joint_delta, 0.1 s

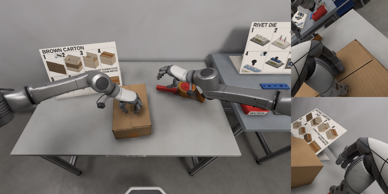R joints 49 55 -76 92 -29 0 100, 666 -101 956, 28 38 -88, 58 66 47, 50, tips 13 18 133, 25 84 135, 6 84 135, -12 86 132. L joints 49 48 -65 94 -91 49 139, 519 72 900, 0 0 -100, -10 99 0, 29, tips 15 -28 134, 25 -73 135, 6 -74 135, -11 -74 131. Torso joints 816. Base. Head 0 52. Camera 129 0 1508, 62 0 -79, 0 -100 0

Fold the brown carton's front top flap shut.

R582522385539553376562501t500499500i499500500m500500500r500500500 L494498500495501495491497t501497499i500498500m500501500 B500500500
